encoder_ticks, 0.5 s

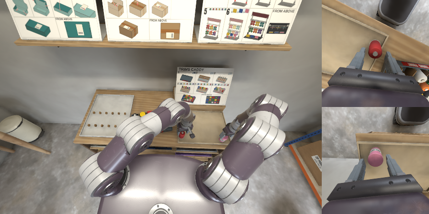R joints 40 53 36 74 0 17 -52, 370 -447 905, 0 0 -100, -22 98 0, 60. L joints -45 64 27 60 0 30 58, 386 -141 904, -1 1 -100, -21 98 1, 57. Torso joints 893. Base. Camera 15 -1 1757, 57 2 -82, 4 -100 0
2499,2655,2456,2885,2046,2241,1457,60,1531,2776,2356,2727,2044,2387,2709,57,893,0,0,2048

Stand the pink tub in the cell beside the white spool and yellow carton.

2499,2686,2453,2863,2045,2237,1458,60,1533,2805,2353,2707,2052,2379,2707,57,893,0,0,2048
